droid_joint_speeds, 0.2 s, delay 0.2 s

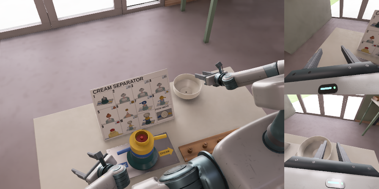R joints 62 48 -105 87 -9 -36 -69, 758 -345 932, 83 6 -56, 1 -100 -9, 42. L joints 31 73 -79 138 -11 -87 -72, 474 447 1033, 73 38 -57, 46 -89 0, 82. Torso joints 917. Camera -117 435 2130, 58 -26 -77, -43 -90 -2

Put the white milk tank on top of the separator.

[0.00, -0.01, 0.00, 0.00, 0.00, -0.01, 0.00, 0.67, 0.00, 0.00, 0.00, 0.00, 0.00, 0.00, 0.00, 0.36, 0.000]
